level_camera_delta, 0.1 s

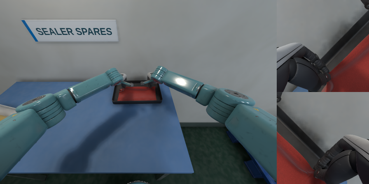R 80 489 538, 0 99 12, -9 -12 99, 0, tips 15 37 123, 21 46 124, 5 45 124. L -97 491 526, 0 99 13, -6 13 -99, 0, tips 18 -46 121, 20 -59 124, 4 -43 123. Base. Head 0 46. Camera 1346, 0 72 70, 100 0 0

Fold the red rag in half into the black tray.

R499515518501500500500t504529487i496481489m501491495 L500514518501500500500t502479489i500515494m501506496 B500500500 E500500
